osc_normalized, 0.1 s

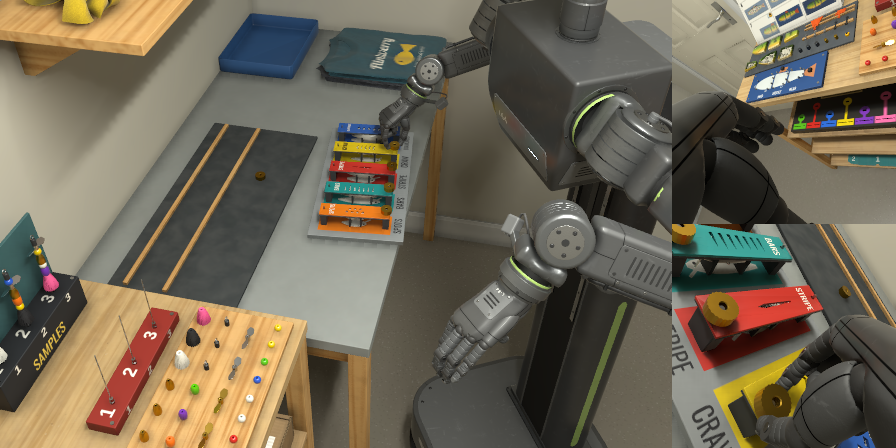R 176 -467 886, -1 1 -100, 100 8 -1, 10, tips 12 23 104, 13 55 105, 5 37 56, -8 33 50, -17 33 45. L 380 389 1194, 0 0 -100, -99 -17 0, 81, tips 13 10 103, 18 -89 104, 3 -90 105, -11 -90 102, -24 -88 86. Base. Camera 698 927 1963, -19 -72 -67, -96 27 -2

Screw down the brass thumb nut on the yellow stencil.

[0.003, 0.001, 0.000, 0.006, -0.002, -0.271, 1.00, 0.000, 0.000, 0.000, 0.000, 0.000, 0.000, 0.000, 0.000, 0.000, 0.000, 0.000, 0.000, 0.000, 0.000, 0.000, 0.000, 0.000, 0.000, 0.000, 0.000, 0.000, -1.00, 0.000, 0.000, 0.000, 0.000, 0.000, 0.000, 0.000, 0.000, 0.000, 0.000, 0.000, 0.000, 0.000, 0.000, 0.000, 0.000, 0.000, 0.000]
